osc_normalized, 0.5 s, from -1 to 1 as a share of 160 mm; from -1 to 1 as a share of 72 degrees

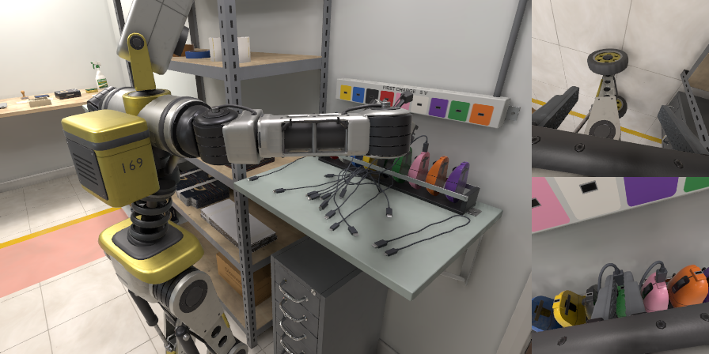R 642 -395 1088, 84 -18 -51, -21 -98 0, 12. L 145 336 523, -23 -31 -92, 96 -24 -16, 110. Base. Camera -333 -665 1408, 68 59 -43, 64 -77 -3

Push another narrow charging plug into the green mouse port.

[0.003, -0.003, -0.086, 0.000, 0.000, 0.000, 1.00, 0.000, 0.000, 0.000, 0.000, 0.000, 0.000, -1.00, 0.000, 0.000, 0.000]
